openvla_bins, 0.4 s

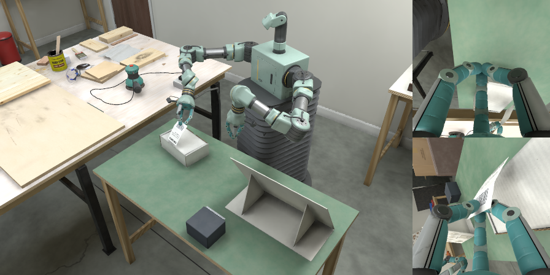R -122 -68 1826, -16 95 -27, 51 31 80, 0, tips 0 -11 146, 5 1 147, -6 1 147. L 129 -11 1738, -8 74 66, -8 66 -75, 0, tips 0 9 146, 7 -3 147, -6 -3 147. Base. Camera 1236, -4 -79 -62

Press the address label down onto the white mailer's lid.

136 135 142 128 127 128 3 128 128 128 128 128 128 128 128 128 57 134 131 139 123 161 0 128 128 128 128 128 128 128 128 128 128 128 128
